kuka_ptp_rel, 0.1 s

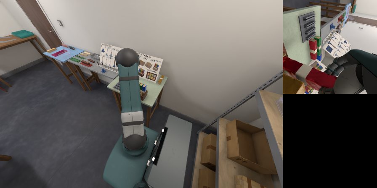R joints 58 36 120 -41 -70, 360 -528 206, -14 -83 -53, 99 -16 -2, 26, tips 15 27 124, 24 67 125, 6 69 125. Torso joints 708. Base. Head -64 50. Camera -26 103 855, 28 -58 -77, -90 -44 0

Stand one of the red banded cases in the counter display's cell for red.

PTP_REL {A1 -0.01, A2 0.30, A3 0.02, A4 -0.33, A5 0.00}
GRIP(11.0)
